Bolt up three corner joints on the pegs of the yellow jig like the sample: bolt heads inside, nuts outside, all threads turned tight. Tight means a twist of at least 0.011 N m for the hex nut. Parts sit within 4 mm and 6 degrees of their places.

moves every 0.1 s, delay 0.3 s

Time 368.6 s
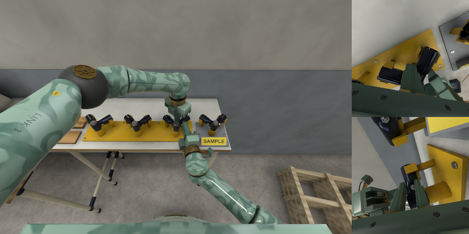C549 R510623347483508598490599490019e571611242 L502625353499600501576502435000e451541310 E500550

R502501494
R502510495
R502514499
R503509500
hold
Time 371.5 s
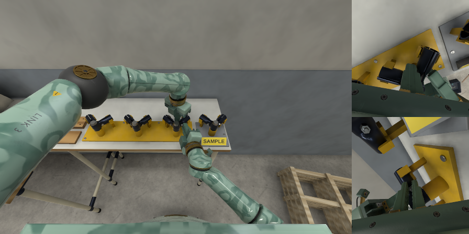C549 R511626348480524595471591471009e572611242 L502625353499600501576502435000e451541310 E500550

hold
hold
hold
R501499499500500501510
R501499499500500501509
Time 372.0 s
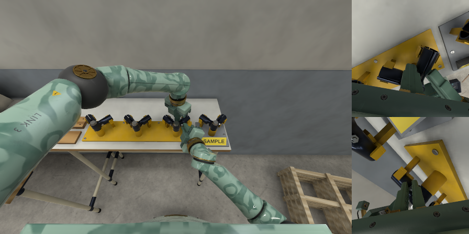C549 R510626347476534591459581458009e573610244 L502625353499600501576502435000e451541310 E500550

hold
R500499499
hold
hold
hold
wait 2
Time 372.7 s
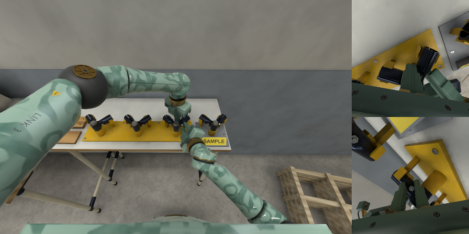C549 R510626347475534591458581458018e573611244 L502625353499600501576502435000e451541310 E500550

hold
R501499499
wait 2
R501500499
hold
R501499499 L503500496
R502497496 L502499498
R503495492 L501496500
R504489488 L500484503
R504482485 L498471504
R504471484 L493464500
R504462485 L486461495500500500530e478469502
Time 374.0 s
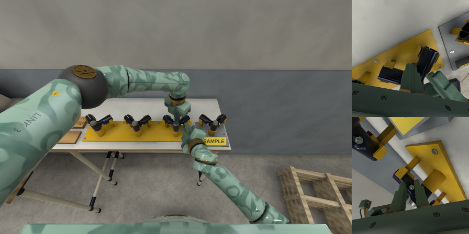C549 R511624345475534591458581458018e574610243 L502624354499600501576501435000e451541310 E500550

R505456487 L475467486e465466500
R509456490 L465476479499500500500e454472497
R521466498 L467485479e460479495
R532477505501501500512 L475489484
R533487507 L487495491
